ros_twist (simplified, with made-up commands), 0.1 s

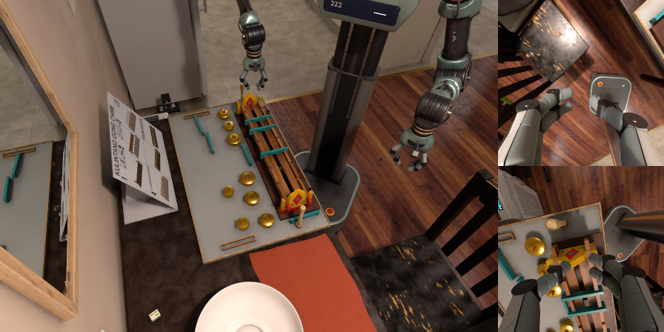R 144 -352 914, 0 1 -100, -58 81 1, 26, tips 0 -24 146, 12 19 147, -12 20 147. L 341 299 968, 0 4 -100, 0 -100 -4, 23, tips 0 20 146, 12 -19 146, -12 -19 147. Base. Camera 1188 169 1800, -56 -29 -77, -46 89 0

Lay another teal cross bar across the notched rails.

right_twist: {linear: {x: 0.000, y: 0.000, z: 0.000}, angular: {x: 0.00, y: 0.00, z: 0.00}}
right_gripper: {position: 0.023}
right_thumb: {thumb_x: 0.000, thumb_y: 0.047, thumb_z: -0.011}
right_index: {index_x: 0.000, index_y: -0.030, index_z: -0.011}
right_middle: {middle_x: 0.000, middle_y: -0.020, middle_z: -0.011}
left_twist: {linear: {x: 0.000, y: 0.000, z: 0.000}, angular: {x: 0.00, y: 0.00, z: 0.00}}
left_gripper: {position: 0.023}
left_thumb: {thumb_x: 0.000, thumb_y: 0.000, thumb_z: 0.000}
left_index: {index_x: 0.000, index_y: 0.000, index_z: 0.000}
left_middle: {middle_x: 0.000, middle_y: 0.000, middle_z: 0.000}
cmd_vel: {linear: {x: -0.025, y: -0.025}, angular: {z: -0.52}}
